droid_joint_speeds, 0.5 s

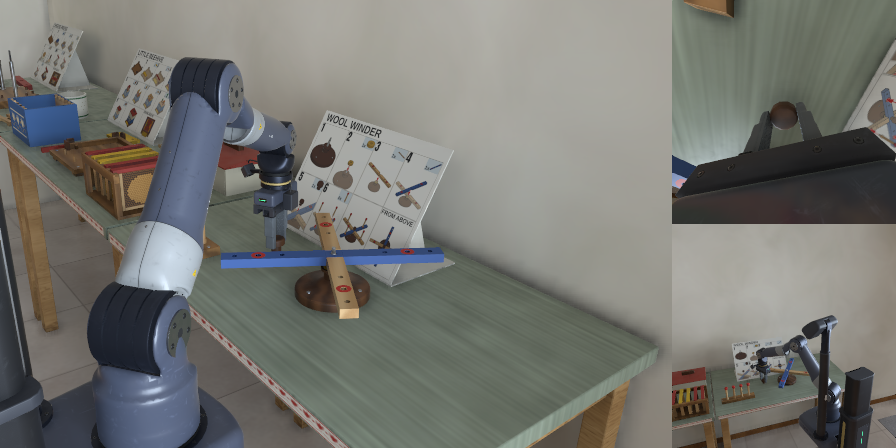R joints -26 45 66 0 70 -82, 544 239 52, -1 0 -100, 95 31 -1, 36. Torso joints 391. Base. Camera -358 -704 625, 70 60 -38, 66 -75 3

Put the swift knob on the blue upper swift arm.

[0.35, -0.40, 0.21, 0.01, 0.19, -1.83, 0.74, 0.000, 0.000, 0.000, 0.000]
